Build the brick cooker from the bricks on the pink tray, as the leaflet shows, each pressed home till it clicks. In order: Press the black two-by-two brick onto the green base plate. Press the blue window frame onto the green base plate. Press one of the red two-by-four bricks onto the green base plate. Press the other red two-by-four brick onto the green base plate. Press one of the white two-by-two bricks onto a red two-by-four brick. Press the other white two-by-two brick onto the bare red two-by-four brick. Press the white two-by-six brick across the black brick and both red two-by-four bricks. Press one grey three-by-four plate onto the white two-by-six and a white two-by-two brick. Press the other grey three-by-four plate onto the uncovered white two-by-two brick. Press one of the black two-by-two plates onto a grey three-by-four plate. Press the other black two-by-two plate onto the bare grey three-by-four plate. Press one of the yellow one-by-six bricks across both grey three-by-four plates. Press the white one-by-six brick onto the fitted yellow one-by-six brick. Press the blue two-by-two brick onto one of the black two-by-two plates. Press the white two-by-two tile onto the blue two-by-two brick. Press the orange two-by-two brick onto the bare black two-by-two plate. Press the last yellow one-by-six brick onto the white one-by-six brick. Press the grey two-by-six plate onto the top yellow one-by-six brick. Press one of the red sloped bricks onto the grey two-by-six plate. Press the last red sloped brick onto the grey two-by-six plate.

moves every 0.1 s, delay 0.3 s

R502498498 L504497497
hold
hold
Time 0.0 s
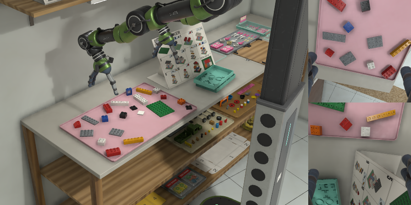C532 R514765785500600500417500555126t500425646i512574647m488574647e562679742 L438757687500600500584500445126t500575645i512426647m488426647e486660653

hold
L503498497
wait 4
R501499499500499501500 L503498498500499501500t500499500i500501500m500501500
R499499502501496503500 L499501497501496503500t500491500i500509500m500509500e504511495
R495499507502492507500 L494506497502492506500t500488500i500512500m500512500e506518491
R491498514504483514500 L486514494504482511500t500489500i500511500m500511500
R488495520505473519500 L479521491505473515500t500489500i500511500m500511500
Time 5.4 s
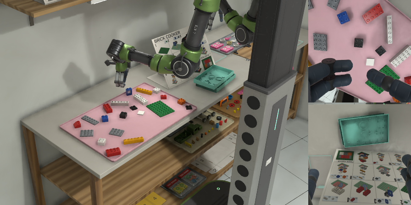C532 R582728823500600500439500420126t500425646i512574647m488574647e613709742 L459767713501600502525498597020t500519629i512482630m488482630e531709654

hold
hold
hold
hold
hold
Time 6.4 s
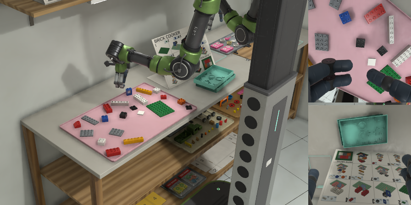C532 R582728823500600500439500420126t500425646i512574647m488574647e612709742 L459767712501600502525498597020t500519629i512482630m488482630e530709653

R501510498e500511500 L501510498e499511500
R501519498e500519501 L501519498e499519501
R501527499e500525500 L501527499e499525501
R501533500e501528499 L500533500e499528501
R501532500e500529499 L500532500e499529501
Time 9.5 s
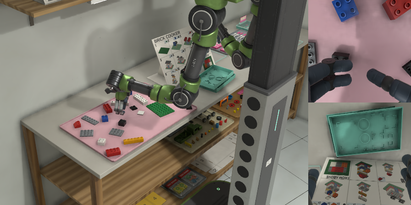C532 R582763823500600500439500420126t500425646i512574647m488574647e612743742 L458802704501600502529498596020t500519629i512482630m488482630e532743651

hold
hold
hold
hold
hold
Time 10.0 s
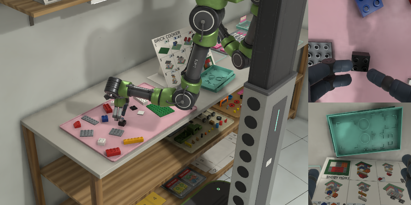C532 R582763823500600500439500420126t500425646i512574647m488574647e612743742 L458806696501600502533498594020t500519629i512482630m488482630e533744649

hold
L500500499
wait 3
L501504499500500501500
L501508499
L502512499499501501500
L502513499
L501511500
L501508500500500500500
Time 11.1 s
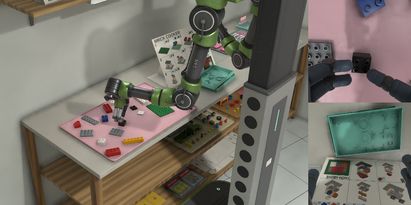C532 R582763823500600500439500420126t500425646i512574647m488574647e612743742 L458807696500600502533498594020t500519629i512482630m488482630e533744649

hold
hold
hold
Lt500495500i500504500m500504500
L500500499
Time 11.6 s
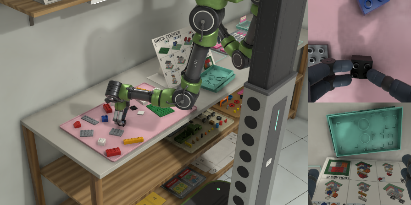C532 R582763823500600500439500420126t500425646i512574647m488574647e612743742 L458811696500600501534499594020t500519629i512482630m488482630e533744649

Li500505500m500505500
Lt500499500i500501500m500501500
Lt500497498i500502499m500502499
Lt500493495i500504497m500504497
Lt500491495i500506497m500506497
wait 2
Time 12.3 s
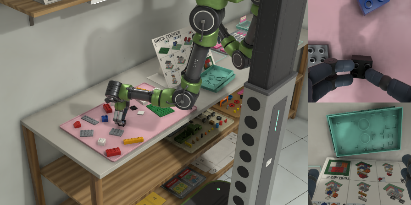C532 R582763823500600500439500420126t500425646i512574647m488574647e612743742 L458811696500600501534499594015t500516630i512484631m488484631e533744649

hold
L501492499
L504484501500501500500
L516476511500505500500
L532473524500510500500
L548477535500515500500
L557483542500518500500
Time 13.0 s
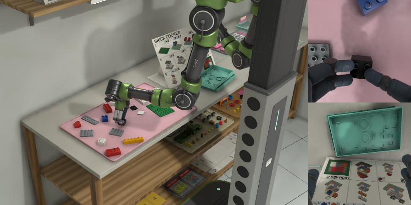C532 R582763823500600500439500420126t500425646i512574647m488574647e612743742 L458809696500600501534499594015t500515629i512484631m488484631e533744649

L562489546500521499500
L563494547501522499500
L563499547501522499500
L562503545501522499500
L556506541501520499500
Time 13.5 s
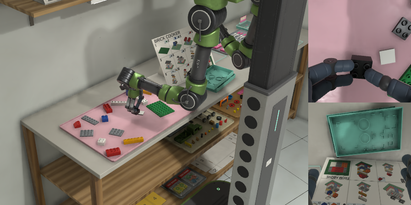C532 R582763823500600500439500420126t500425646i512574647m488574647e612743742 L477801710500600501554499584015t500515629i512484631m488484631e540745649

L549509535501517499500
L535511526501512499500
L523512517501508500500
L512509508
L506505503t500494497i500505498m500505498
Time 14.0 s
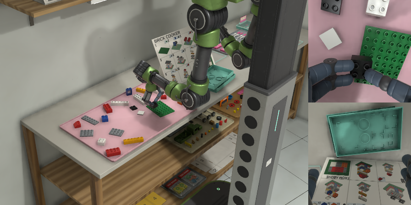C532 R582763823500600500439500420126t500425646i512574647m488574647e612743742 L499803727501600501574499567015t500515629i512484631m488484631e543745650

hold
hold
L500500499500500499500
hold
hold
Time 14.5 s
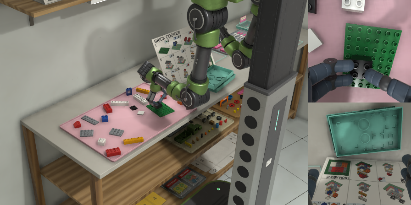C532 R582763823500600500439500420126t500425646i512574647m488574647e612743742 L503806731501600501578498563015t500516629i512484631m488484631e543745651

L500503500500501500500
L500506500500502501500
L500507500
L500506500
L500504500
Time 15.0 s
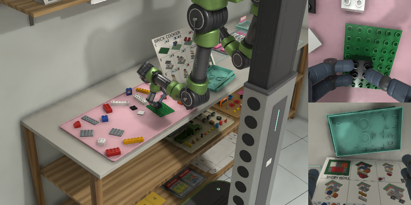C532 R582763823500600500439500420126t500425646i512574647m488574647e612743742 L503806731502600501578498563015t500516629i512484631m488484631e542745651

L499502500
L499501499
L499500498
L500500497
L502500497m500506497
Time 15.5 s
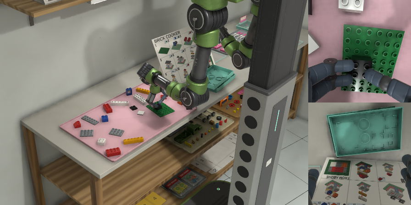C532 R582763823500600500439500420126t500425646i512574647m488574647e612743742 L503808731501600501579499562015t500516629i512484631m488484631e542744652

L503500498t500493496i500506497
L503500500
L501500501
L500501500t500494497i500505498m500505497
L499503499
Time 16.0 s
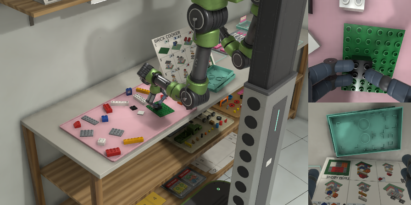C532 R582763823500600500439500420126t500425646i512574647m488574647e612743742 L503808730501600501579499562015t500516629i512484631m488484631e542745652

L499506499
L500509498
L500511498t500493496i500506497m500506497
L500511497t500492495
L500511498t500492496m500507497
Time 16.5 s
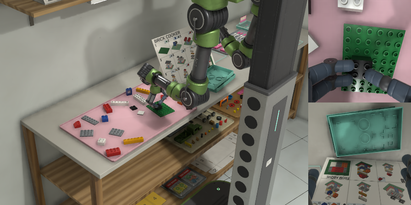C532 R582763823500600500439500420126t500425646i512574647m488574647e612743742 L503809731501600501579498562015t500516629i512484630m488484630e542744652

L500511498t500492497
Lm500506498
hold
hold
L499504498t500496499i500503499m500504499
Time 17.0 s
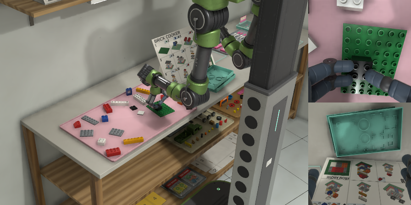C532 R582763823500600500439500420126t500425646i512574647m488574647e612743742 L503810731501600502579498562015t500516627i512484629m488484630e542744652

L499498499t500500501i500501500m500501500
L499497499t500501500i500499500m500499500
Lm500499500
L500496499i500499500
L501493499
L501487499
L499481501500498500500t500501501
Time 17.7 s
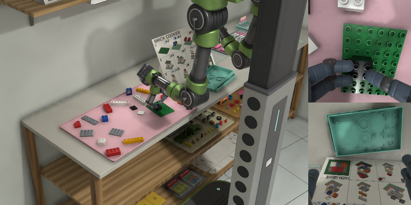C532 R582763823500600500439500420126t500425646i512574647m488574647e612743742 L503810731501600501579498562016t500516628i512483629m488483630e542745652

L489476511500489500500t500502502i500499501m500499501
L477475523499477500500t500504502i500497501m500497501
L466478534499467500500
L460484540499461500500
L458489542500457500500
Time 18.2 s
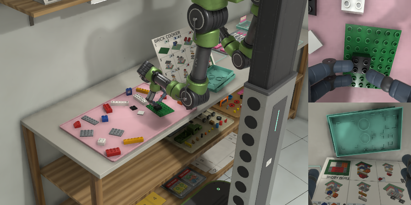C532 R582763823500600500439500420126t500425646i512574647m488574647e612743742 L502805731501600501577499564017t500517628i512483629m488483630e542745652

L457493542500456501500t500501500
L457495542500455501500
L457497542501455501500
L457500543501455501500
L457503543501457501500
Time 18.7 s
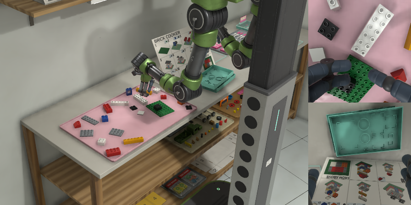C532 R582763823500600500439500420126t500425646i512574647m488574647e612743742 L487799746501600499537500593023t500521629i512480630m488480631e534742662

L460506541500462501500
L465508536500468502500
L474510526500477502500
L484510516501484502500
L492508507
